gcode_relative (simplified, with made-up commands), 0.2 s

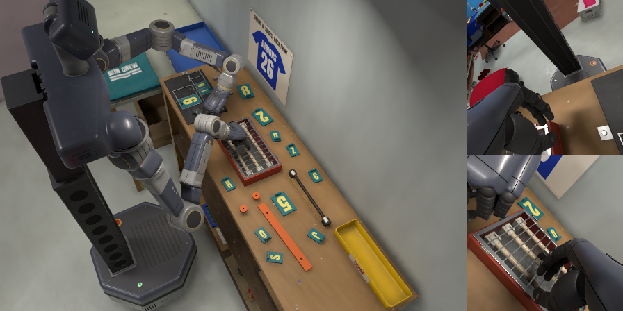R 450 -119 97, 0 -1 -100, 97 23 0, 17, tips 15 31 124, 23 63 125, 6 63 126, -10 40 66, -21 39 59. L 458 45 97, 11 2 -99, 96 26 11, 16, tips 15 -31 125, 24 -62 125, 7 -62 125, -10 -40 66, -22 -39 60. Base. Camera 35 -930 1243, 28 53 -80, 89 -46 0

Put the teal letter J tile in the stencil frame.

T1 G91 G1 X-0.3 Y-0.1 Z0.0 A0.0 B0.0 C0.0 S16.8
M100 (base) -6.0 -22.9 -1.9
